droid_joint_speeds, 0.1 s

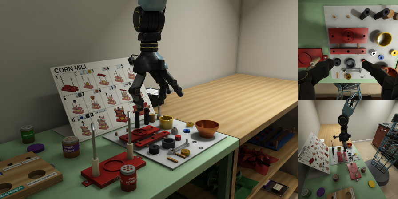R joints 17 57 -12 99 23 28 71, 663 -293 157, -1 0 -100, -42 -91 0, 68, tips 0 -47 175, 30 125 157, 0 44 178, -30 124 157. Torso joints 809. Camera 320 546 431, 37 -89 -28, -92 -38 -1

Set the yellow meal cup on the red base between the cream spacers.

[0.42, 0.21, 0.16, -0.34, -0.27, 0.06, -0.69, 0.55, 0.000, 0.000, 0.000, 0.000, 0.000, 0.000, 0.000, 0.000, 0.000, 0.000, 0.000, 0.000, 0.000]
